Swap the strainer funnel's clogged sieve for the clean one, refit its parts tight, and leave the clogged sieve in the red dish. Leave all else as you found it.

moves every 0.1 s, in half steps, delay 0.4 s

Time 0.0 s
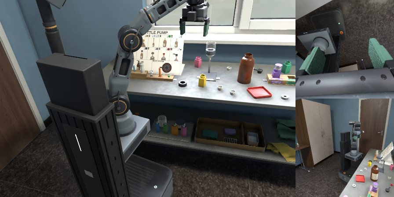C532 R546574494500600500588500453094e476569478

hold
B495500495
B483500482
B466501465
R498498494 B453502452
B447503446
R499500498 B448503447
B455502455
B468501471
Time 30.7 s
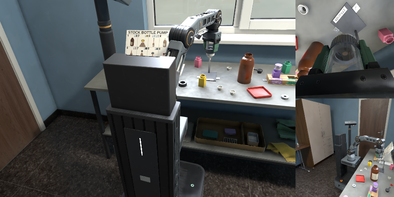C532 R587622567500600500439500579056e534578501

R446472477500516500500
R420498465500522500500
R408520458500526500500
R401536456500528500500
R403544455500528500500
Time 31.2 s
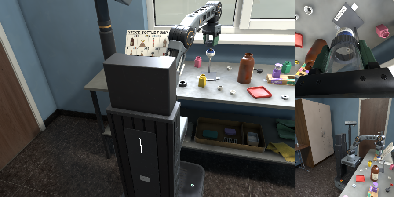C532 R584611566500600500443500582056e533577500

R408550458501528502500
R408556458501528502500
R413562461501528502500
R415566461498528501500
R420568463498526501500
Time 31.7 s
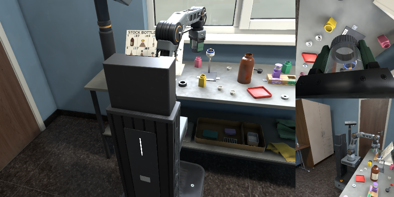C532 R561616556501600500463500593056e517567484

R420574465501526502500
R427580468501528502500
R434582470500528500500
R443590474500528500500
R455594479501526502500
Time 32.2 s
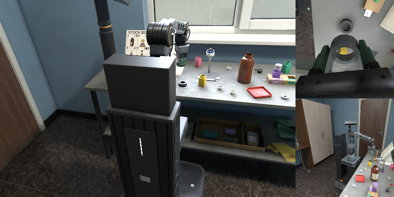C532 R538633546501600500488500599056e508565469

R476584488501518502500
R491566496500510500500
R498544499500504500500
R500526500
R502512499
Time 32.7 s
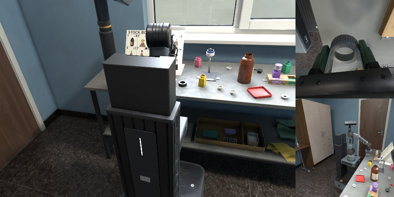C532 R521656540500600500513500599056e507565467

hold
hold
R500502500500500500520
hold
hold
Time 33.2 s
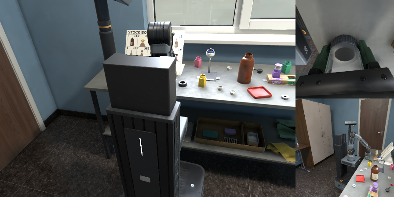C532 R520667539500600500518500598057e508565474

hold
hold
hold
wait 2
R501494502
R501484502
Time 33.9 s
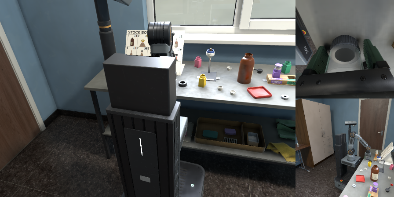C532 R520667539500600499518501598076e508565474

R502464499
R502438499
R502420501500504500484
R507412504500512500500
R521414509500520500500
R540418518500530500500
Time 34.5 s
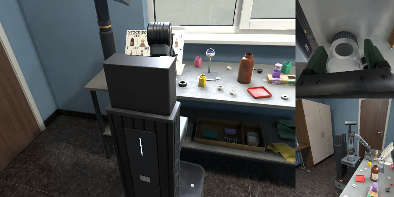C532 R520662539500600500518500598076e508565471

R555426527500536500500
R564436531500538500500
R570442531500538500500
R575446534500538500500
R576448536500538500500
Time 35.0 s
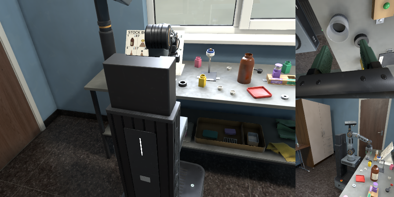C532 R526639542500600500534500594060e506565463

R578452535500538500500
R578458535499536498500
R582460536499536498500
R582464536500536500500
R585466537500538500500
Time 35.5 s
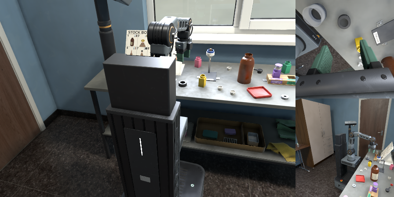C532 R545624550499600500564500577060e509565472

R585472539500538500500
R585478539499538498500
R583492538501536498500
R576508536502532499500
R559528526500526500500
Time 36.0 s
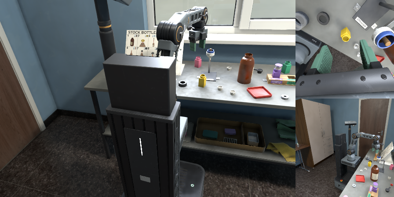C532 R567614558499600500586501551060e519568486

R535548515500520500500
R512552507501512498500
R502542501
R500524500
R500510500500500500500
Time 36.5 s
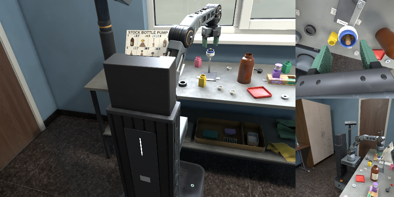C532 R586616566499600499597501524060e533578501

hold
hold
R499500498500500500460
R499500498500500500460
R500500500500500500460
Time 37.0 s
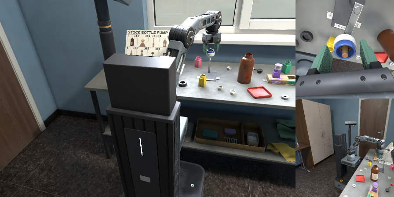C532 R587624567500600500598500521060e534578501

hold
R498500501500500500460
R498500501500500500460
R500500500500500500460
hold
R500494500
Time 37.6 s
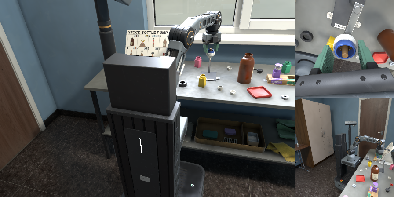C532 R587624567500600500598500521048e534578501

R500484500
R500468500
R500450500
R504442493500504500500
R514448482500514500500
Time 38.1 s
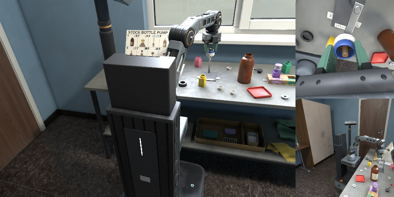C532 R587623567500600500598500521040e534578501

R529468461500524500500
R542498439500532500500
R548526425500538500500
R549546427500540500500
R544562432500540500500
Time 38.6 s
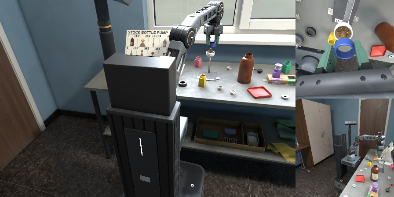C532 R589611564500600500599500514041e535578501

R540572440500538500500
R535582445500540500500
R529586455498540501500
R523590463500538500500
R519594470500538500500
